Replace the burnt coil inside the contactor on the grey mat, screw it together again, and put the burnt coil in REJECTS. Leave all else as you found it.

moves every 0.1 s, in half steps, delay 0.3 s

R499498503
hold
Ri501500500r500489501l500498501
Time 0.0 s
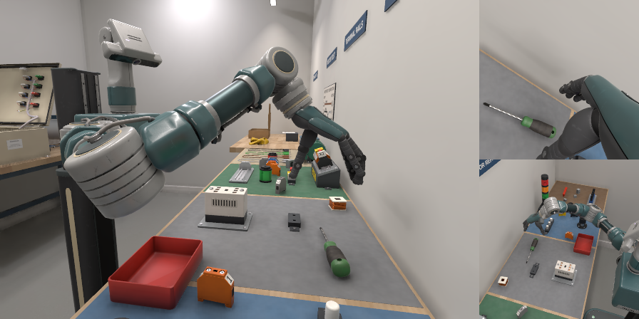C511 R543533379500600500598500480096t515488623i521606624m504606625r487607622l472604602e460521339

Ri502500500m501500500r500458494l502476507
Rm502500500r502436467l506446496
Rm502500500r503447447l507438468
Ri501500500r502475452l504460454
hold
Rl501500485
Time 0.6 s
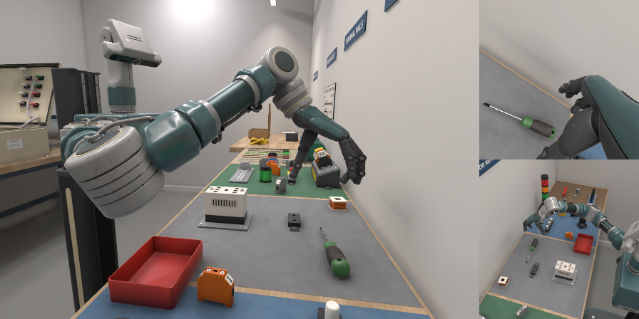C511 R543533379500600500598500480096t515488623i523605624m505606625r488565615l474579609e460521339

Rr500500498l501500497
R496494502l501500498
R496482502e499484498
R499464503l501500498e499466498
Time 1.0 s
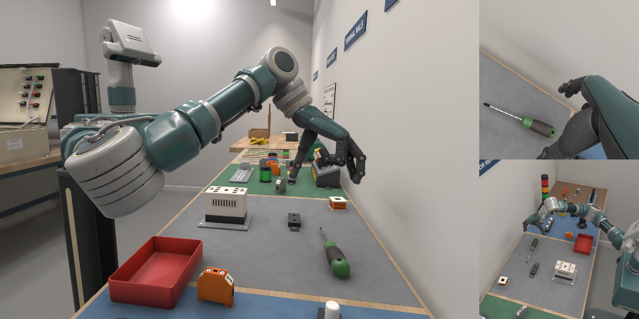C511 R543533379500600500598500480096t515488623i524605624m506606625r490540567l478539564e460521339

R499450503l500500498e500452500
R499444503e500448500
R498440501e500450500
R497444504e500452500
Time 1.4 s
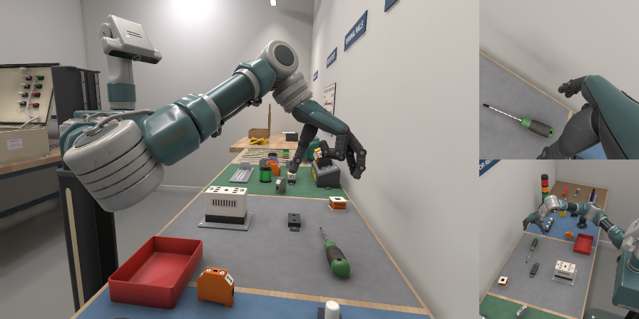C511 R543529379500600500598500480096t515488623i524605624m506606625r490540567l479539562e460518339

R497452504e500454500
R499458503e499456498
R498466501e496462497
Re496480497
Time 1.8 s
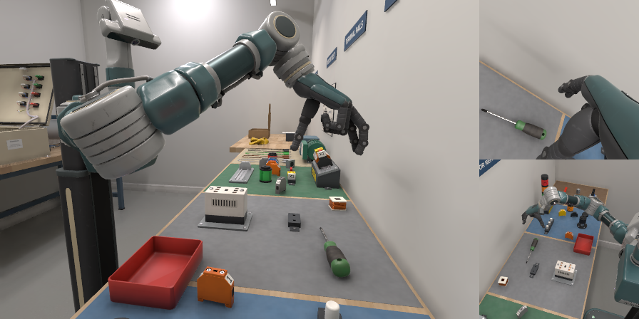C511 R543517379500600500598500480096t515488623i524605624m506606625r490540567l478539560e460507339

hold
hold
hold
hold
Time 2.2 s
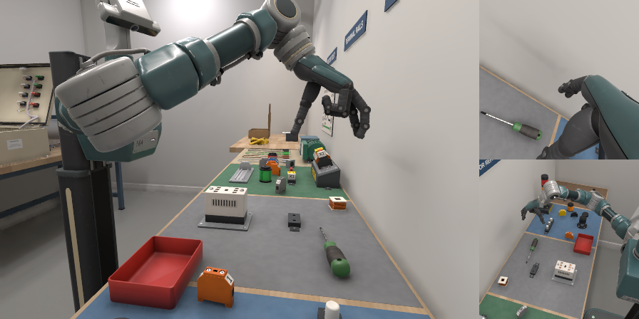C511 R543511379500600500598500480096t515488623i524605624m506606625r490540567l478539560e460499339

hold
B496506497
B488517491
R497496506 B478531484
B471542480
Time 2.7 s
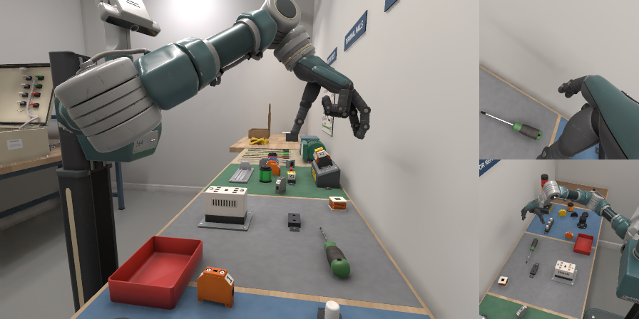C511 R543511379500600500598500480096t515488623i524605624m506606625r490540567l478539560e460499339

B467548477
B466549476
B469545478
B475536482
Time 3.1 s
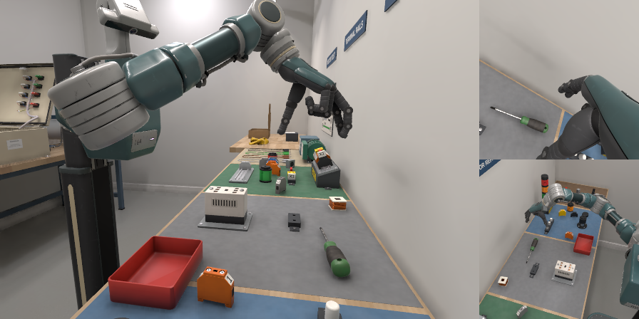C511 R535511386500600500597500476096t515488623i524605624m506606625r490540567l478539560e451499349

B484524488
B493510494
hold
hold
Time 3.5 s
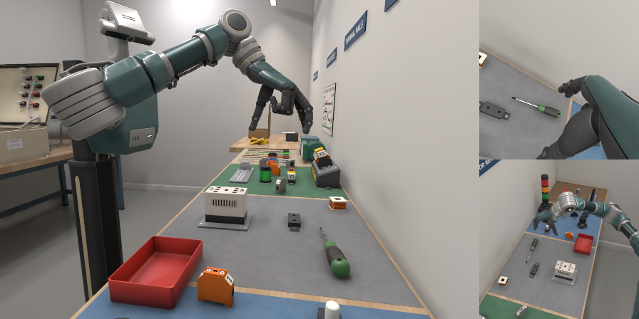C511 R521510399500600500595500470096t515488623i524605624m506606625r490540567l478539560e435499367

hold
hold
hold
hold
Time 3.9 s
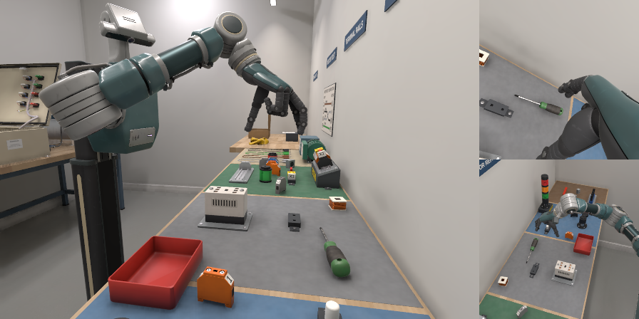C511 R520511399500600500595500469096t515488623i524605624m506606625r490540567l478539560e433500369

hold
hold
E498494
R498498504 E494474
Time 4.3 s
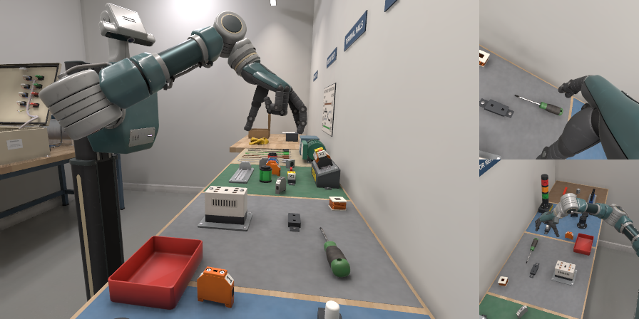C511 R520511400500600500595500469096t515488623i524605624m506606625r490540567l478539560e433499369

E488452
E485441
E488453
hold
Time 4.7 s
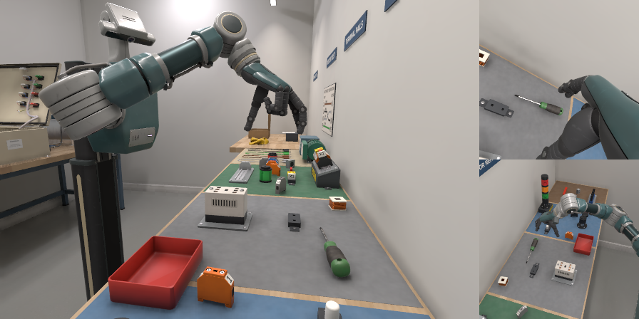C511 R520511400500600500595500469096t515488623i524605624m506606625r490540567l478539560e433499369

hold
hold
hold
hold
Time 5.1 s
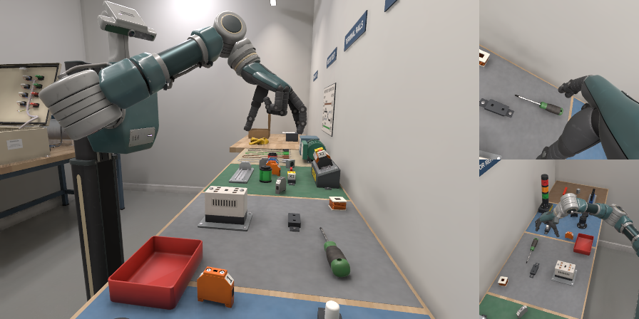C511 R520511400500600500595500469096t515488623i524605624m506606625r490540567l478539560e433499369

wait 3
R500500507503500500500
R501502514507500500500
R501504522513500500500e496500498
R502506529520500500500e496496498
R502506536524502499500e496494498
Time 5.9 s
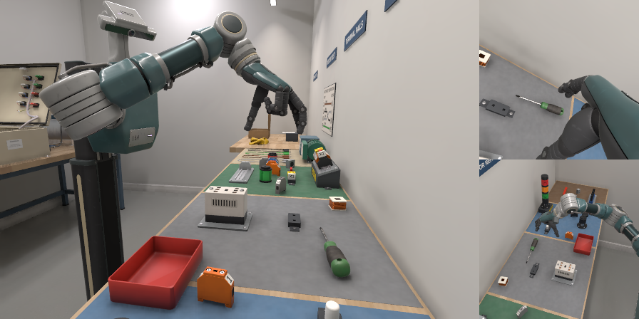C511 R520511401500600502595501469096t515488623i524605624m506606625r490540567l478539560e433499369

R501506544528502501500e496496498
R502504552534504502500e496494498
R502502556541506504500e496496498
R500500560546508505500e492496496
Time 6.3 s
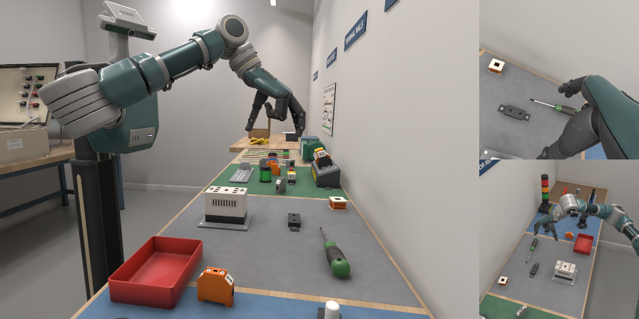C511 R521512407500599516595505469096t515488623i524605624m506606625r490540567l478539560e432499369

R500494563552510508500e492494496
R500488566556512510500e492494496
R501482564561516514500e492494496
R502474562566520518500e493490498
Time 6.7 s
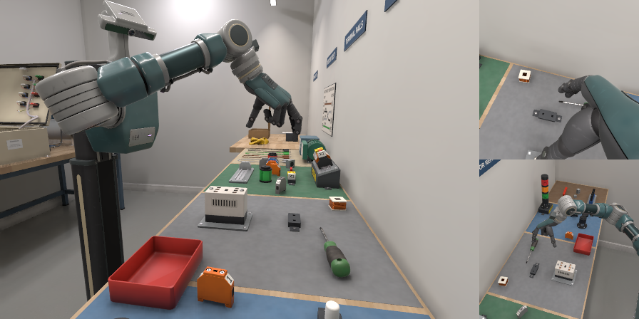C511 R521513420498590544593518468096t515488623i524605624m506606625r490540567l478539560e432497369

R505464556571524521500e489490496
R510456550577528525500e489490496
R516448541580532529500e492494496
R522444529582536535500e492496496
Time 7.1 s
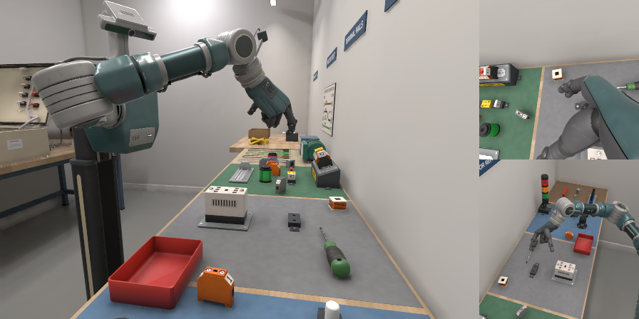C511 R522507434498561579586542470096t515488623i524605624m506606625r490540567l478539560e431495368

R530440513586538540500e489492496
R538440494589542545500e489492496
R545442473592544548500e486490495
R550446457593544550500e486490495
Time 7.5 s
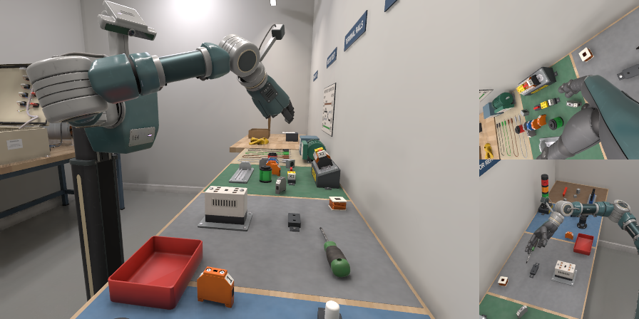C511 R526495442512509599567573485096t515488623i524605624m506606625r490540567l478539560e429493368

R551456448593542553500e490490497
R550466444594540557500e494488499
R548478441595538559500e496484501
R544488442595536559500e500482503
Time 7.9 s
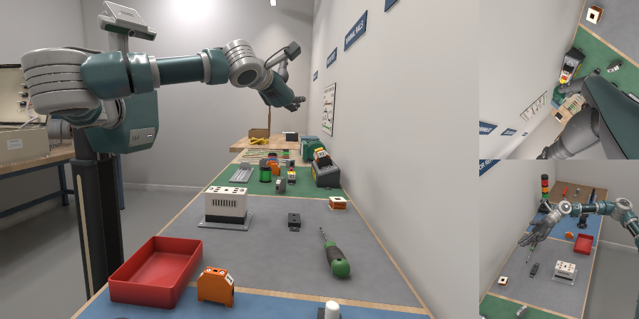C511 R538481434547458578539589524096t515488623i524605624m506606625r490540567l478539560e427491367

R538498454593532560500e501480504
R532502466592528558500e505480506
R528508471591526557500e506478508
R524518472588528556500e507474510
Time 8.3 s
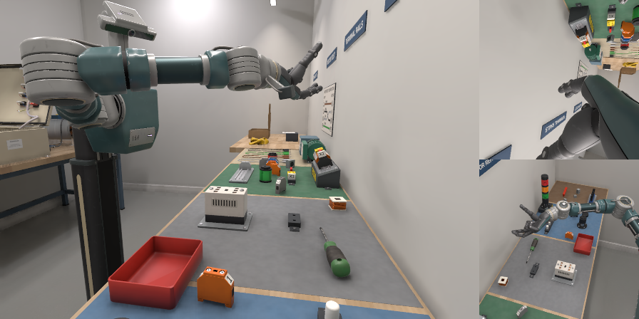C511 R549477420582450526518567572096t515488623i524605624m506606625r490540567l478539560e426487367

R518528471585530556500e504474509
R512536476584530554500
R504542479581530554500
R498546484577530552500e503474510
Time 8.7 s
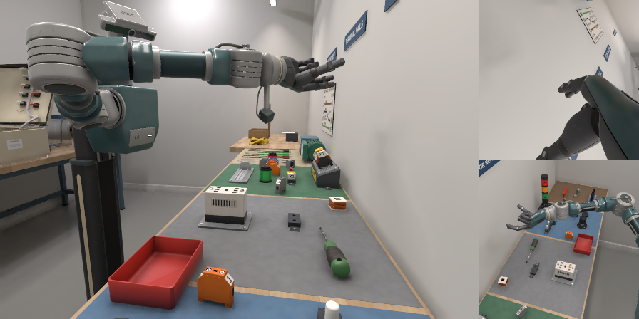C511 R556481411598485485517517597096t515488623i524605624m506606625r490540567l478539560e427482369

R492546489576532550500
R487550492573534550500
R480546487566536548500e500474510
R475546474561540547500e496474508
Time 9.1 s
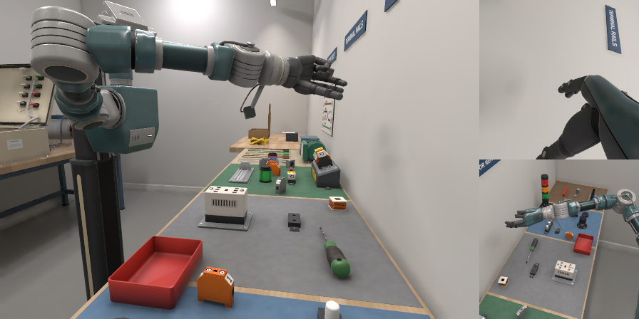C511 R556492406589535470540473588096t515488623i524605624m506606625r490540567l478539560e427476371

R469542459555544546500e492482503
R461542452549546545500e490488500
R454538452544544545500e489490498
R453532461540540543500e489492498
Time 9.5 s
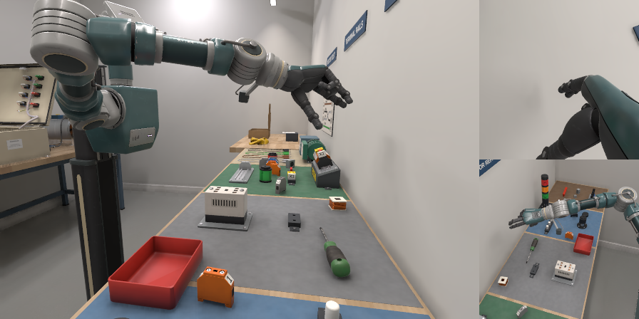C511 R552504401562575476572457554096t515488623i524605624m506606625r490540567l478539560e427472372

R452528474536536538500e492494499
R454524482533532533500e492494499
R456516488527528529500
R462512493525522526500
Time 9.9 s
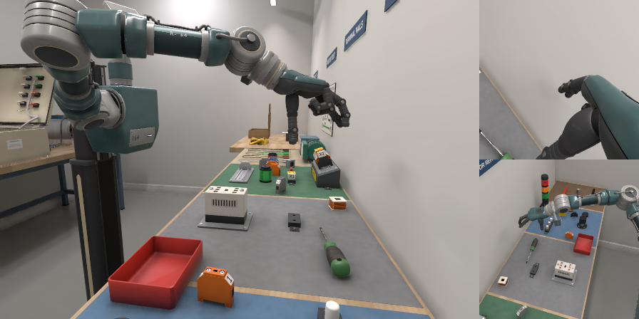C511 R541512392530595490594472517096t515488623i524605624m506606625r490540567l478539560e425469372

R469508499520518523500
R473506501516514518500
R480502503512510513500e498496501
R486500501509508508500
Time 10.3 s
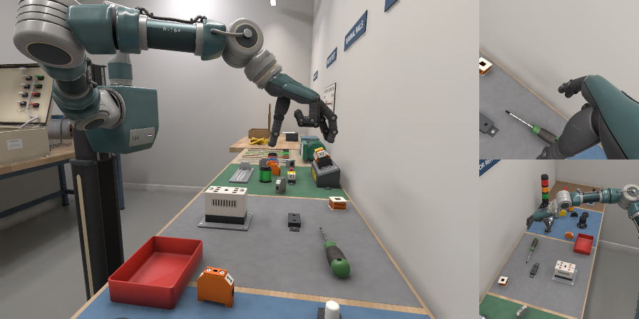C511 R532516390510599506599491495096t515488623i524605624m506606625r490540567l478539560e422468371

hold
R497500502
hold
R498500504
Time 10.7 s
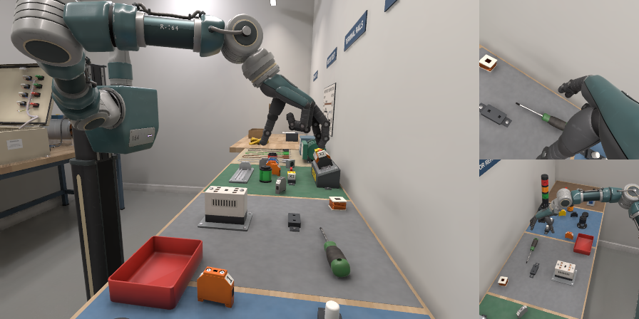C511 R528517390502599514599500487096t515488623i524605624m506606625r490540567l478539560e422468371

hold
R505510496t500505501i500492501m500495500
R518530481t500510501i500486501m500489500
R532554463t500511501i500486501m500488500
R542570450t500513500i500489500m500488500
R547578446t500512500i500489500m500488500e550548507
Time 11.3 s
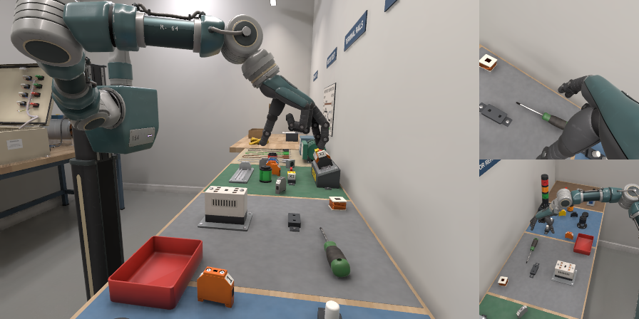C511 R529518390502599514599500487096t515489623i524604625m506605625r490540567l478539560e422468371

R547582446t500513500i500490500m500488500e556552510
R546584448t500507500i500496500m500494500e555560513
R542588453t500505500i500497500m500495500e555566516
R534586462m500499500r500500499
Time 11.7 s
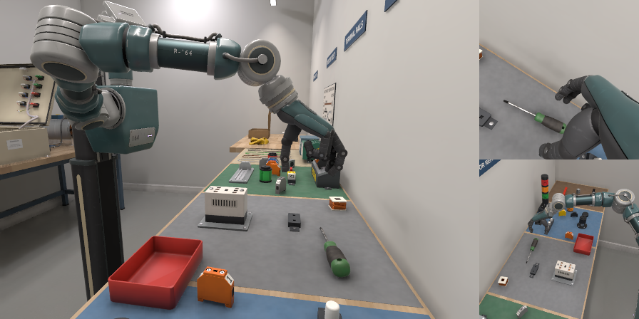C511 R537531380501599514599500487069t515504624i524587626m506590625r490540567l478539560e430476372

R523576475t500508499i500495499m500496499r500501498l501500498
R512562486t499500500i500499500m500499500r500501500l501500499
R504548495t500500501i500501500m500499500
R500532500t500498500r500500501
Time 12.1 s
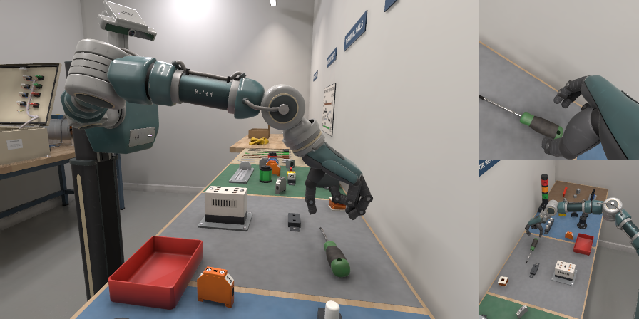C511 R546549370501599514599500487054t515512624i524581626m506582625r490540566l478539560e440488375

hold
hold
hold
R498498504
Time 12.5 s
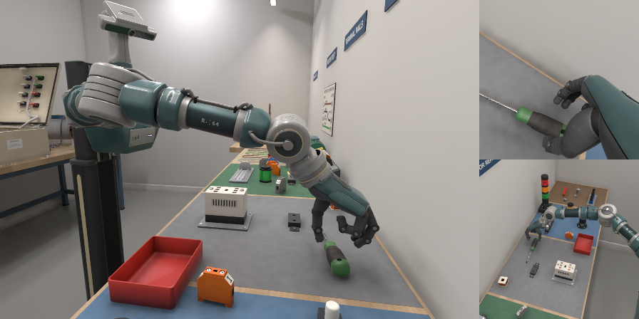C511 R548560367502599514599500487052t515513625i524580625m506581625r490541566l479539559e443496376

hold
R498498504500498500500
hold
R496496505
hold
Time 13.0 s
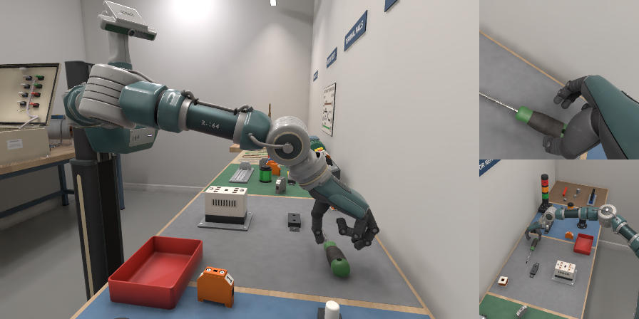C511 R548561367502599514599500487052t515514624i524580625m506581625r490540566l479539559e443496376

hold
hold
R500522500
R502544499498498501500
R504552499
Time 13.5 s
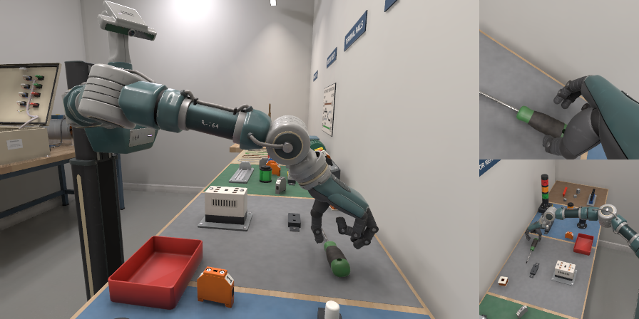C511 R548561368502599514599500488052t515514624i524580625m506581625r490540566l479539559e443496376

R504540499
R502530499
R498520501
R498510501
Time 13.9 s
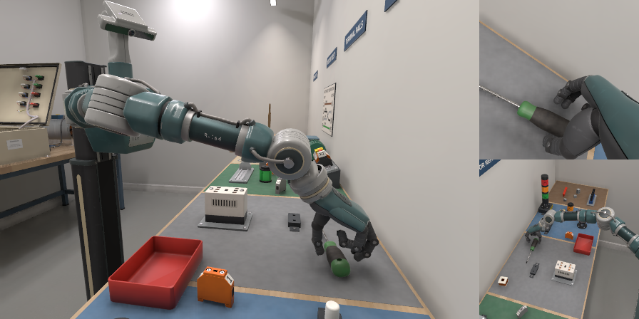C511 R549568367501599514599501489052t515514624i524580625m506581625r490540566l479539559e445501378

R497508502500498500500m500500501
hold
hold
R492498503m500502502e501492502
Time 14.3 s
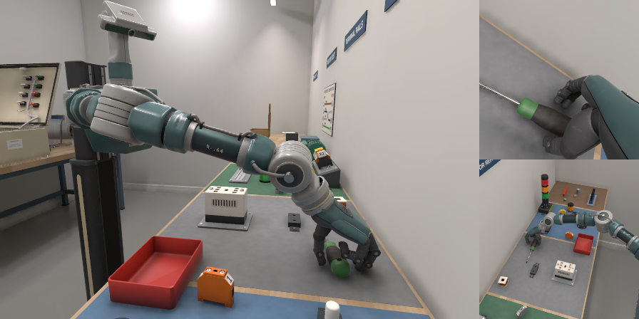C511 R550572366502599513599500489051t515514624i524580625m506580624r490540566l479539559e446504379

R492492503
R492492503
R495494504
hold
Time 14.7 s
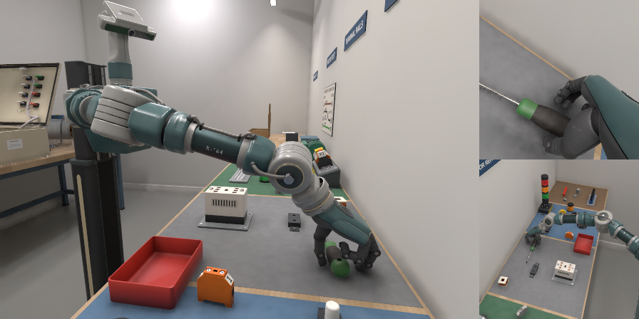C511 R550572366502599513599499490051t515514624i524580625m506580625r490540566l479539559e446504379

Rm500500499
Rm500499499
hold
Rt500505501i500495500m500495500
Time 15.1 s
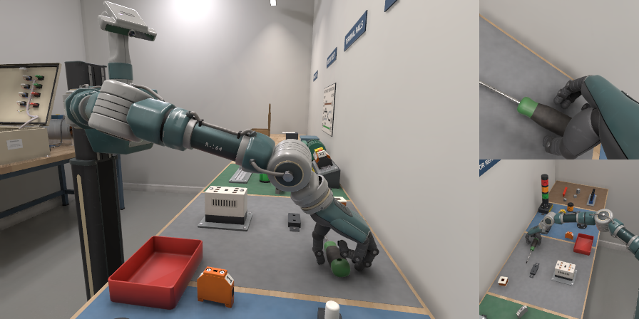C511 R549571366501599513599500490052t515514624i524580625m506581626r490540566l479539559e446502378

Rm500495500
Ri500495500m500495500
Rt500504500i500495500m500495500
Rt500505500i500495500m500495500
Ri500495500m500495500
Rt500505500i500495500m500495500
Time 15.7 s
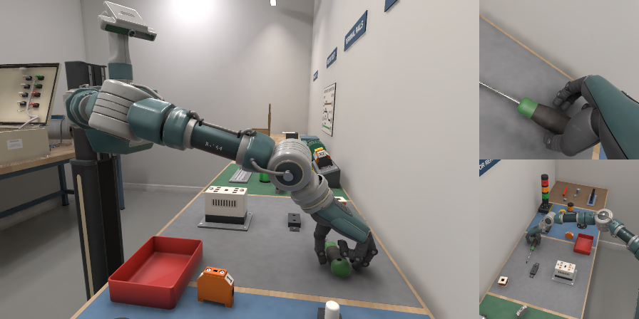C511 R549571366501599514599500490042t515518625i524576625m506576625r490540566l479539559e446502378

Rt500505500i500495500m500495500
Rt500505500i500495500m500495500
Rt500502500i500499500m500499500
Rt500505499i500499500m500498499r500500499l500500499
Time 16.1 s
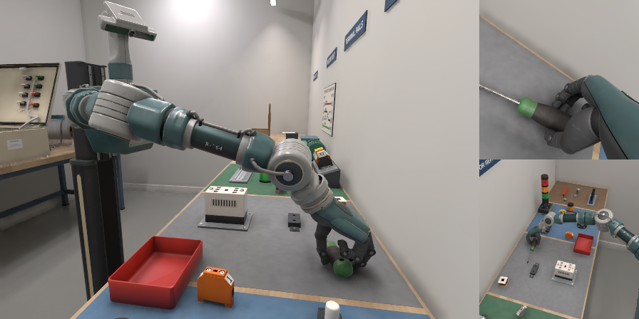C511 R549571366501599514599500490032t515523625i524570625m506570625r490540566l479539559e446502378

Rr500500497l500501498
R498492504503500500500
R498482504507500500500i500498499r500500497l500501498
R498468504516500498500
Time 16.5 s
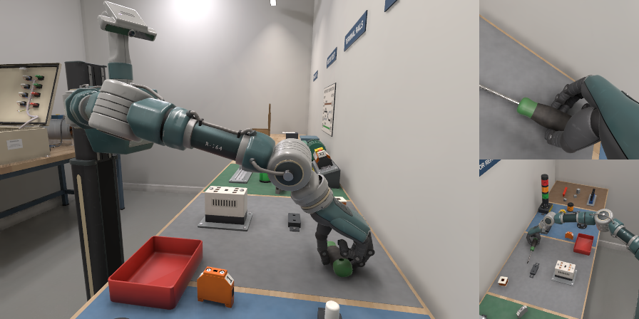C511 R549571366501599514599500490029t515524625i524568626m506569626r490540566l479539559e446502378

R498454507522500496500
R498446511526500498500
R501442517529500498500
R500442523530500497500
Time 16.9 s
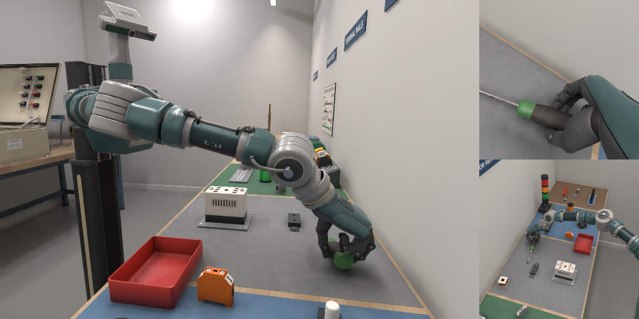C511 R549566367502598521599500490029t515524625i524568625m506569626r490540562l479540556e446503378

R499446526532500496500
R499448528530502497500
R500454533529500498500
R500460533526500498500
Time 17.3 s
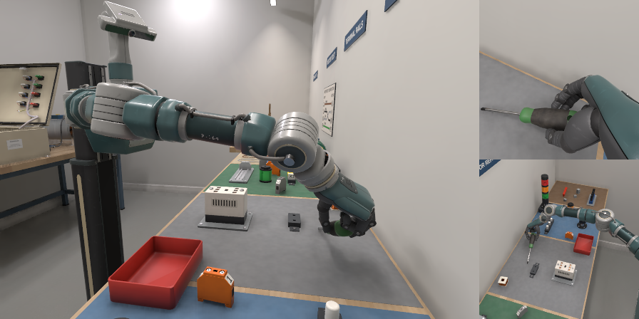C511 R549555371504591541599500490028t515524625i524568625m506568625r490540562l479540556e446503378

R500470530520500497500
R500476523516500498500
R498484517512500499500
R498490511507500500500
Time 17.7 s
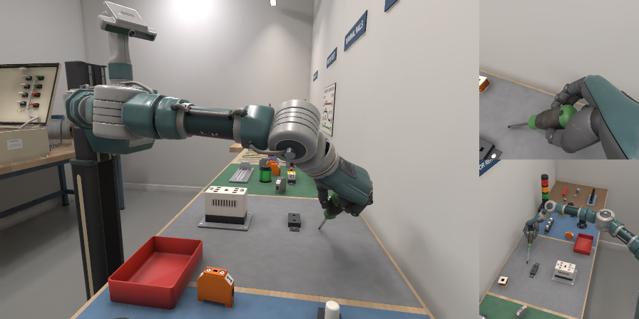C511 R550546377506581558599500490028t515525625i524568625m506567625r490540562l479540556e446503378

hold
Rt502504499r500501499l500500499
hold
hold
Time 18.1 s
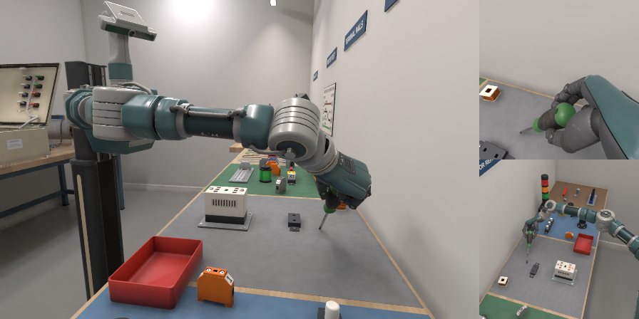C511 R550543380506577564599500490028t515525625i524568625m506567625r490540562l479540556e445503378

Rt501509498i499494499m500497499
R498494504t502517495i498490497m500493497r500500499l501500499
R498470507497500500500t502525492i498486496m500489496r500501497l501501498
R497440512493500500500
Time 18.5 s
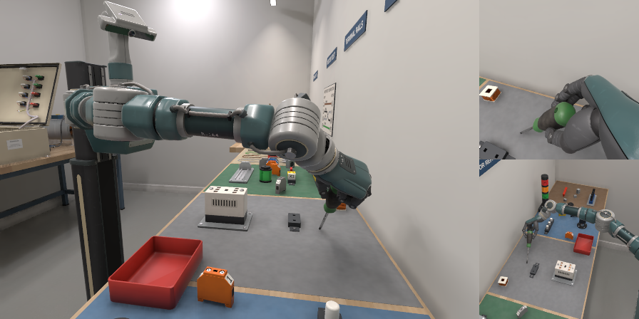C511 R550543380506577564599500490027t516525624i524568625m506567625r490541561l478540556e446503378

R497412525483500501500t503525492i498486496l500501498
R492400539474500502500r500501497l500500498
R482396549468500501500l500500498
R468402554468502501500e464418489
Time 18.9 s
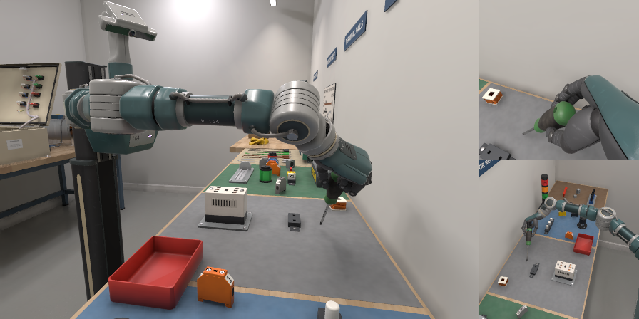C511 R550536381506579561599500490024t515527624i524567625m506566624r490542559l479541554e445500377

R450416560467502503500e452416489
R437432566467500503500e446420491
R425450570465502504500
R420464573465508504500
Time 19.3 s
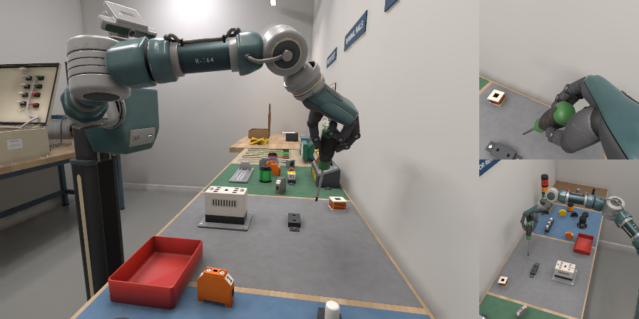C511 R546516390506590542599499489024t516527624i523567625m506566624r490543557l478541552e438484375

R416476579465520507500
R415486580466532508500e468424527
R413492574470542507500e476422538
R410496563476546508500e483430541
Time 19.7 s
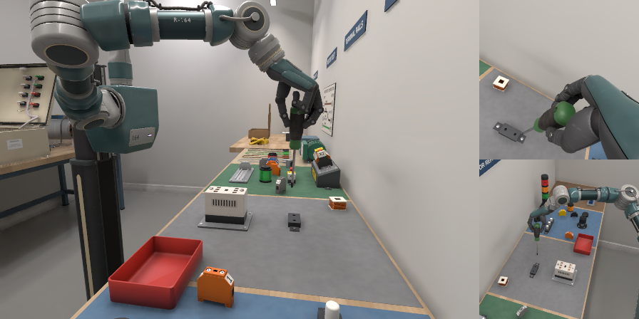C511 R531507403505598519599498485024t516527624i523567625m506566624r490543557l478541551e426468373

R404498545486548505500e479446531
R397498533495550504500e470458520
R394500525500550503500e468470514
R398502525500548503500e481488505
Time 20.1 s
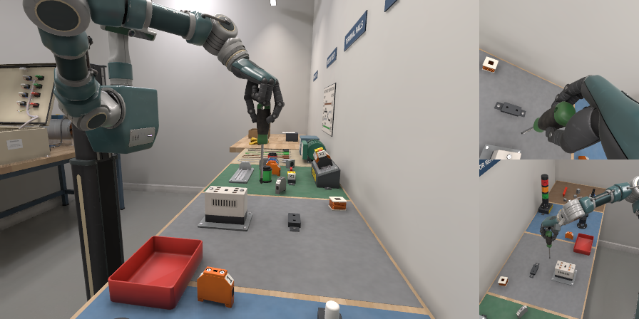C511 R513506416502600498590497457024t516527624i523567625m506566625r490543557l478541551e420453380

R414506523500542503500e491494502
R432510519501534502500
R451514515501520502500t502524492r499501499l500501499
R466518511
